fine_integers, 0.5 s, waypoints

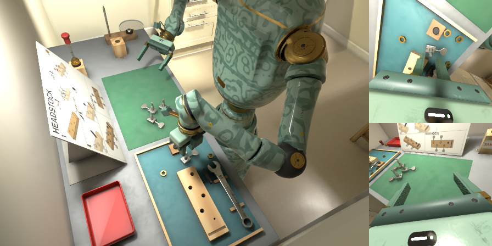R 394 -209 85, 77 50 -40, 54 -84 0, 110. L 436 255 89, 0 0 -100, -96 -28 0, 27. Base. Camera 642 603 751, -29 -54 -79, -90 42 5
39385,-20902,8533,-23026,-6806,-14989,11000,43630,25539,8889,25090,-18872,73,2701,0,0,0

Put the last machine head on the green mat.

39390,-20901,8535,-23030,-6804,-14992,11000,43588,25338,4402,25118,-19013,-92,2701,-2,0,0
